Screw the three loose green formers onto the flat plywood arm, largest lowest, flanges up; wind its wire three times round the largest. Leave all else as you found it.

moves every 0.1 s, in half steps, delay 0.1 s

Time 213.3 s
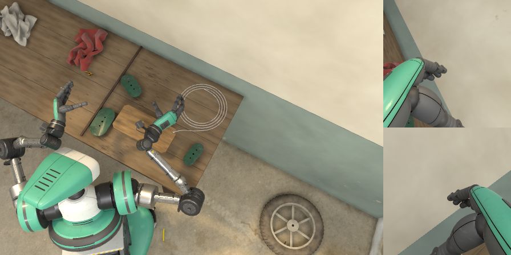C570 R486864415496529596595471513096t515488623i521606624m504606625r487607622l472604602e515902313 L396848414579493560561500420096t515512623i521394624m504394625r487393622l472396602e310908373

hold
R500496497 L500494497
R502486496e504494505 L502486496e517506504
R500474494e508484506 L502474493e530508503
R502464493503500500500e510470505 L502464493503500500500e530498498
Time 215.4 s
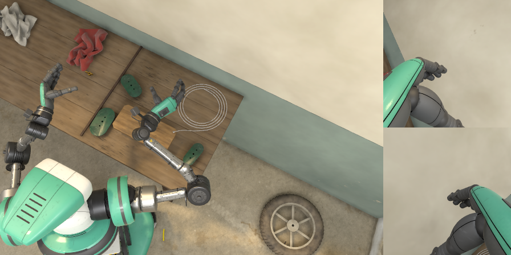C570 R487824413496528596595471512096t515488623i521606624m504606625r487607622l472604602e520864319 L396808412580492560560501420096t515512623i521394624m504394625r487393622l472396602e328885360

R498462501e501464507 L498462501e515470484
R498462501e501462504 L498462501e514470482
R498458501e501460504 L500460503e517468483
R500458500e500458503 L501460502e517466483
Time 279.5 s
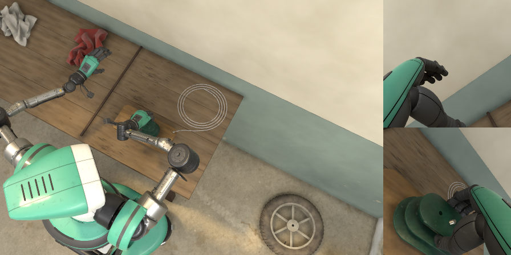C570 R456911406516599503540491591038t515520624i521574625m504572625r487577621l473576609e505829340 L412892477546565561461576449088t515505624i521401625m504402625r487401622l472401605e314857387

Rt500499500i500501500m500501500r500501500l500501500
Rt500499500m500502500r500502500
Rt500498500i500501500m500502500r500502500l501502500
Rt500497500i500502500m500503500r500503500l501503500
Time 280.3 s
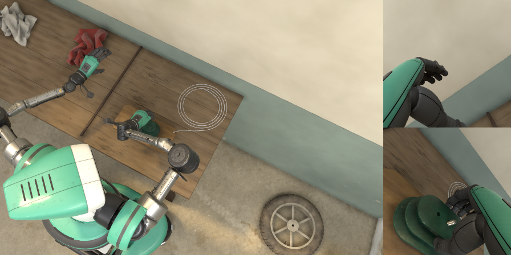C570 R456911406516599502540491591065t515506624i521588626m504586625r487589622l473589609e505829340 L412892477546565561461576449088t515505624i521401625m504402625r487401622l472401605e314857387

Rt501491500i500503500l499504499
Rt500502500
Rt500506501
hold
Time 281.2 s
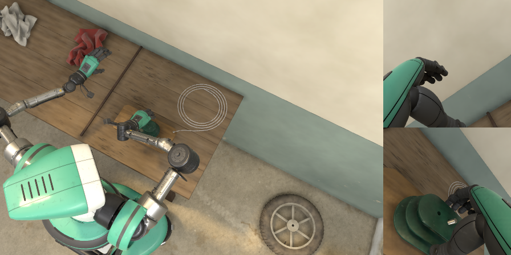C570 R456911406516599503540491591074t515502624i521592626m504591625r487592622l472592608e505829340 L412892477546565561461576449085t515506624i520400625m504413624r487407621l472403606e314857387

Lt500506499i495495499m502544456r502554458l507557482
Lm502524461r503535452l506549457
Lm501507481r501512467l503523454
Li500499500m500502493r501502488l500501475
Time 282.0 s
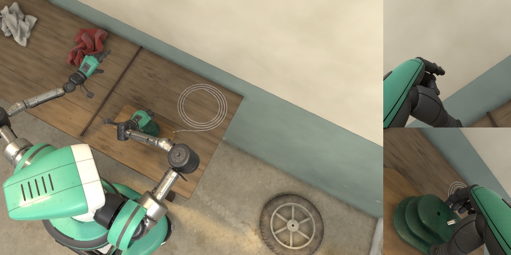C570 R456910406516599503540491591074t515502624i521592626m504591625r487592622l472592608e505828340 L411893478545566560460575447067t515510624i515400625m506456575r490459568l478461560e314857387

R517438498503500497500 L467542526478492511500t500487501i500512500
R539432495509498498500e531462460 L460554530473490515500i500511500
R568450493516496497500e548466442 L454558532469488516500i500512500
R596474491520496496500 L451560529468488518500t500497498i500512500
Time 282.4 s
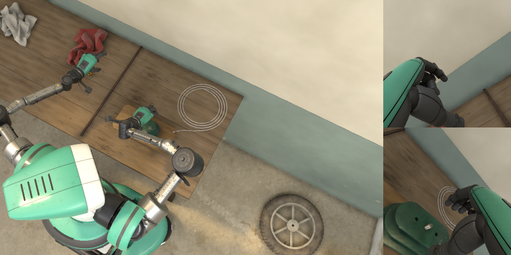C570 R464897405518598509538484591074t515502624i521592626m504591625r487592622l472592608e512821332 L402904484534580549458559432045t515496625i515417625m506456575r490459567l478461560e316855389

R607490489523496496500 L449556524468488518500t500492499i500512500
R608494490526496496500e565510414 L449548521468488518500t500490500i500512500
R606496490526494496500e555518414 L445538516468486518500t500489500i500511500
R604496488524494495500 L442528513468486518500t500489500i500505500
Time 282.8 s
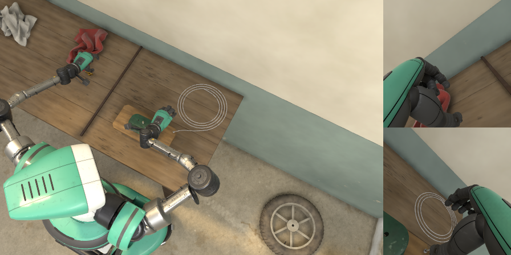C570 R487895404520594527534467588074t515502624i521592626m504591625r487592622l472592608e526823314 L391915488519593531458536416028t515487625i515432626m506456574r490459567l478461560e319849393

R606496487524494495500e551548400 L443530508468488518500t500490500i500503500e512482511
R607498489524496495500e544566395 L446540505468490518500t500490500e519492515
R608496493526496496500e531568399 L453548501471490515500t500499499i500504499r500500499
R609492495527496495500e517548410 L460546503476492513500t501495499i501508498m500500498r500500498l501500498
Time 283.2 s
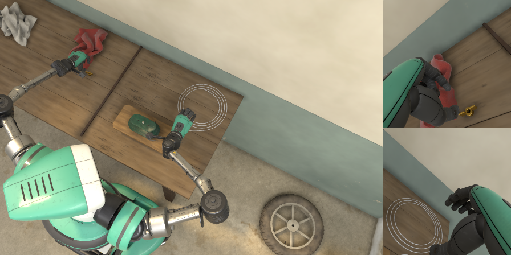C570 R510894403522587545530450581074t515502624i521592626m504591625r487592622l472592608e535835292 L378923489506599510463511408015t515476624i515435625m506456574r490459567l478461560e323846396

R608496490526494493500e508536418 L467546499481494511500t500496500i499500500m500501500r500500499l501500500
R606496490526494493500e503532428 L477534499488496508500t500497500i500501500m500501500l501500500
R606492490526496496500e498530443 L489516499495496504500t500493499i500505499m500500498r500500498l500500498
R601498488523496496500e497528457 Lt500501500i500498500m500499500r500500501l500501500
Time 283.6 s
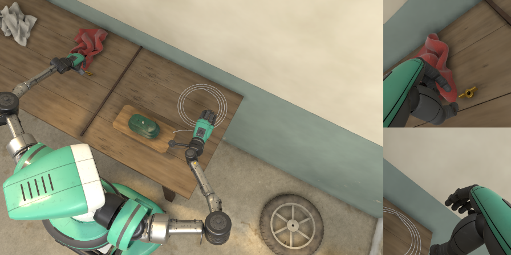C570 R533893401523576561524435572074t515502624i521592626m504591625r487592622l472592608e535842277 L373931488500600500466500406009t515472624i516439625m506457573r490459565l479461559e327848398

R591494492522496494500e498518473 L500498500500500500500t500500501r500500501l500500501
R574498494519496497500 Lm500500502
R556498497514496498500
R540498497510498496500
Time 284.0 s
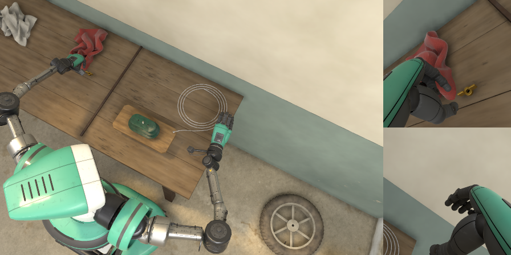C570 R549892400523567571521426563074t515502624i521592626m504591625r487592622l472592608e535846272 L373931488500600500466500406011t515472625i516436625m506456574r490459566l479461560e327848398

R520498498
R507498499503500500500
hold
hold
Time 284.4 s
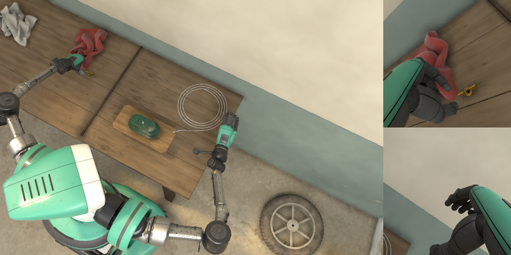C570 R552892400523565573520424562074t515502624i521592626m504591625r487592622l472592608e535847272 L373931488500600500466500406011t515472625i516435625m506456575r490459566l479461560e327848398

L500500500
hold
R498498501
R498496501
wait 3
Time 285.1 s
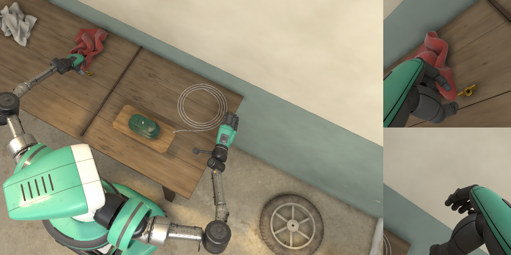C570 R552892400523565573520424562074t515502624i521592626m504591625r487592622l472592608e535847272 L373931488500600500466500406011t515472625i516435625m506456575r490459566l479461560e327848398

L507512505
L514526509
L514536509
R500500500 L509534508500502500500
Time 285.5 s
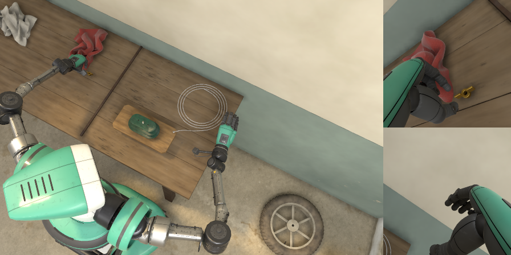C570 R552892400523565573520424562074t515502624i521592626m504591625r487592622l472592608e535847272 L375936490500600500466500406011t515472625i516435625m506456575r490459566l479461560e330850400

L505530503
L501526502
L500514500
hold
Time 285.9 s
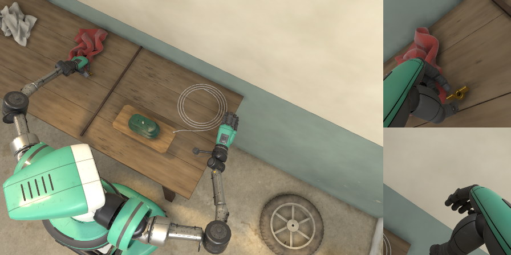C570 R552892400523565573520424562074t515502624i521592626m504591625r487592622l472592608e535847272 L376941490500600500465500406011t515472625i516435625m506456575r490459566l479461560e333853401

L500500500
Lt500495500i500501501
Lt500493500i500503501
Li500504500
Lt500494500i500507500
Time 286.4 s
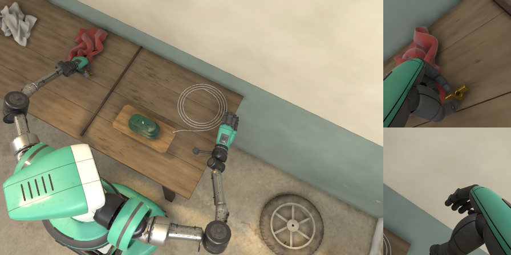C570 R552892400523565573520424562074t515502624i521592626m504591625r487592622l472592608e535847272 L376941490500600500465500406005t515467625i516437626m506456574r490459566l479461560e333853401

Lt500495500i501506500
Lt500495500i501506500
Lt500494500i501507500
Lt500497499
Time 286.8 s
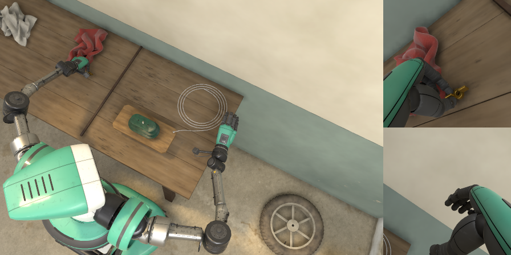C570 R552892400523565573520424562074t515502624i521592626m504591625r487592622l472592608e535847272 L376941490500600500465500406000t515461625i516444626m506456574r490459566l479461560e333853401

Lt501494498i501507498m500500499r500500499l500500499
Lt501493497i501507497m500500497r500500497l500500497
Lt500490497i501508497
Lm500500497r500500497l501500497
